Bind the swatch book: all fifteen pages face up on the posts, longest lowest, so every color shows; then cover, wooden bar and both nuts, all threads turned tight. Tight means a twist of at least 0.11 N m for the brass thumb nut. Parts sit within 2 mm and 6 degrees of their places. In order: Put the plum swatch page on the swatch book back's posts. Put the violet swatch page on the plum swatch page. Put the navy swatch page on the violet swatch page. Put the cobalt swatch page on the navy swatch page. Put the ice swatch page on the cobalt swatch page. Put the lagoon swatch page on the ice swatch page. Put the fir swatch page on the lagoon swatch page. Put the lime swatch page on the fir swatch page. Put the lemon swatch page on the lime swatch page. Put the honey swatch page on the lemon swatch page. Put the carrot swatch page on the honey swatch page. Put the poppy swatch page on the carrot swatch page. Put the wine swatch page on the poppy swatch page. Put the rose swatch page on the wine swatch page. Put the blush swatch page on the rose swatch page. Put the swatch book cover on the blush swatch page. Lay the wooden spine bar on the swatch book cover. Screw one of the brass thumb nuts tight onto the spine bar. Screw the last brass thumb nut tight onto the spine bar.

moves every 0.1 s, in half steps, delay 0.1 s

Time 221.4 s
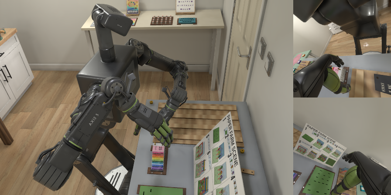C539 R489663399500600500595500470096t515488623i521606624m504606625r487607622l472604602e417655363 L494745486498600500585502553065t515493625i524413626m506414625r490460566l479461560e527708566

L510498560499446498500
L510498560498446499500
L508502560498446499500
L508516560499446498500
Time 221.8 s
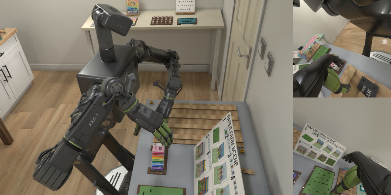C539 R489663399500600500595500470096t515488623i521606624m504606625r487607622l472604602e417655363 L497745499498600499556502583065t515493625i524413626m506414625r490460566l479461560e517703590

L507528556500448500500
L506540548500456500500
L505548538499466498500
L503542524499476498500
